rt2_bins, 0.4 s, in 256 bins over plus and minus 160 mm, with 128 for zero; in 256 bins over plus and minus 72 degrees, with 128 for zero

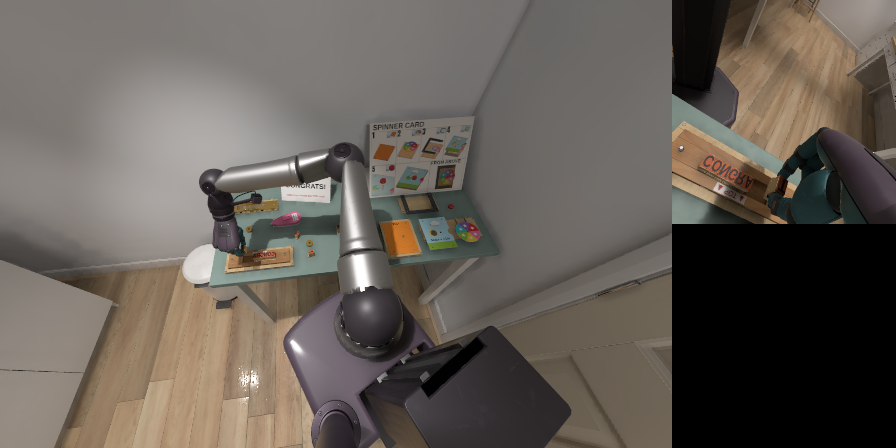R 477 179 109, 16 -7 -98, -86 49 -17, 6, tips 15 32 124, 15 62 125, 6 45 62, -10 42 56, -22 42 51. Base. Head -32 56. Camera 3 116 794, 47 -30 -83, -53 -85 0

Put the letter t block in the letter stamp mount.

0 127 128 96 128 127 130 255 128 128 128 128 128 128 128 128 128 128 128 128 128 128 128 128 128 128 128 128
